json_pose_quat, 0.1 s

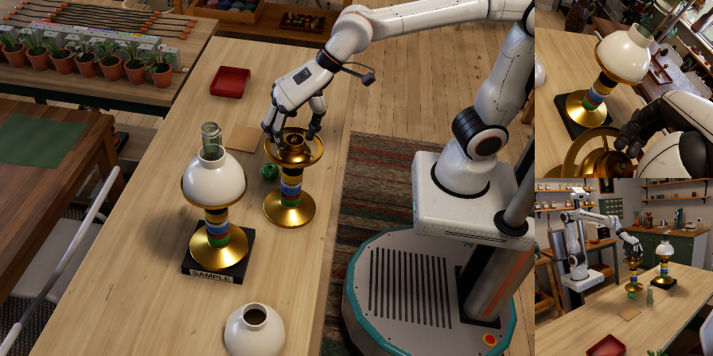R 541 192 266, -1 -1 -100, 86 50 -2, 54, tips 21 29 177, 33 104 178, 9 104 178, -14 57 94, -30 55 84. Base. Camera 459 1119 1052, 11 -70 -71, -98 -18 2
{"arm": {"position": [0.541, 0.192, 0.266], "rotation": [0.002, -0.499, -0.867, 0.008], "gripper": 0.054, "thumb": [0.021, 0.029, 0.177], "index": [0.033, 0.104, 0.178], "middle": [0.009, 0.104, 0.178], "ring": [-0.014, 0.057, 0.094], "little": [-0.030, 0.055, 0.084]}, "base": [0.000, 0.000, 0.000]}

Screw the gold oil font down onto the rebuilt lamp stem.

{"arm": {"rotation": [0.002, -0.393, -0.920, 0.005], "thumb": [0.021, 0.030, 0.177]}}
